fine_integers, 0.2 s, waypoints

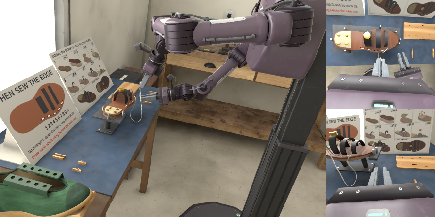R 543 -136 80, 94 19 -29, 20 -98 0, 12. L 527 -19 198, 33 -10 -94, -8 -99 8, 1. Base. Camera 269 1064 646, 13 -89 -44, -97 -21 14
54319,-13578,7997,-24249,-2453,-17929,1232,52705,-1911,19835,30054,-1026,5127,131,0,0,0

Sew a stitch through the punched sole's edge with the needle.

54295,-13682,7986,-24232,-2449,-17925,1232,54857,-5099,19855,30869,-1107,4913,32,9,-2,1
